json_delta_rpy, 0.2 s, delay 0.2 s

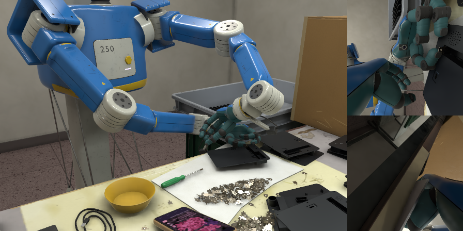R 596 130 779, 83 -55 3, 55 83 12, 6, tips 17 32 106, 18 62 108, 6 43 74. L 496 56 788, -41 -52 -75, 81 -58 -4, 22, tips 15 -29 124, 21 -66 125, 4 -66 125. Base. Camera 1022 -606 1155, -67 66 -33, 70 71 0

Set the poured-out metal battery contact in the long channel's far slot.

{"left": {"position": {"x": 7.0, "y": -0.5, "z": 4.2}, "rotation": {"roll": 2.7, "pitch": -2.0, "yaw": -4.9}, "grip": 1.00, "thumb": {"thumb_x": -0.1, "thumb_y": 6.1, "thumb_z": -0.8}, "index": {"index_x": 0.0, "index_y": -5.9, "index_z": -0.4}, "middle": {"middle_x": 0.0, "middle_y": -5.3, "middle_z": 0.2}}}
